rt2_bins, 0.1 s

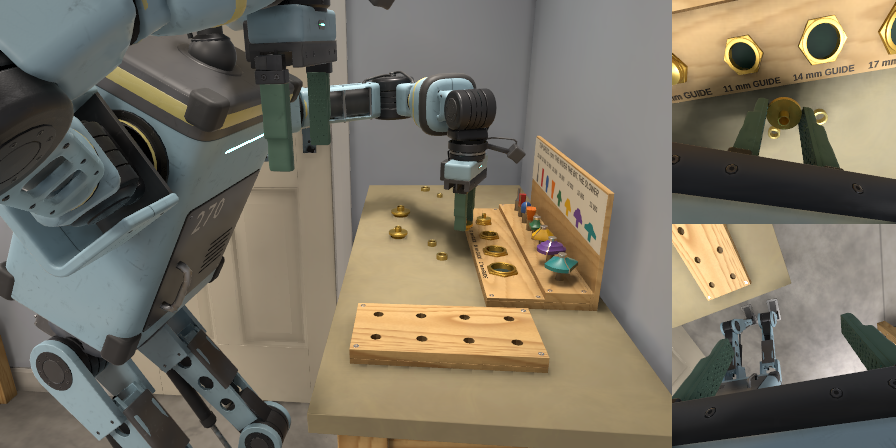R 349 -275 301, 1 -1 -100, 0 -100 1, 110. L 497 214 61, 0 0 -100, -27 -96 0, 32. Base. Camera 509 -751 396, -25 91 -33, 97 25 -4

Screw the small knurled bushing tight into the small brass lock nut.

0 128 128 128 128 128 128 0 133 132 128 128 128 143 255 128 128 128
